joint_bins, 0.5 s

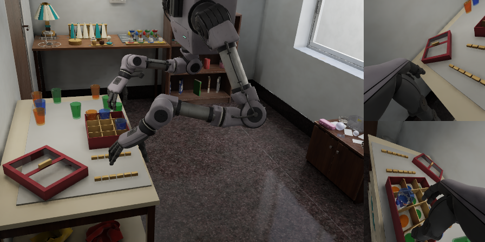R joints -27 12 129 30 -70 -34, 304 -240 149, 1 -1 -100, 77 64 0, 67, tips 15 6 124, 24 87 125, 5 88 125, -11 40 66, -27 38 59. L joints -26 29 130 25 -63 2, 349 320 193, 0 0 -100, -96 28 0, 96, tips 15 12 123, 26 -105 124, 5 -106 125, -16 -106 122, -40 -102 103. Torso joints 603. Base. Camera 524 1327 862, -30 -84 -45, -95 31 6

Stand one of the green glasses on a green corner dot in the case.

104 173 122 105 180 226 177 128 128 128 128 128 128 128 128 128 128 128 128 128 128 128 128 128 128 128 128 128 255 128 128 128 128 128 128 128 128 128 128 128 128 128 128 128 128 128 128 128
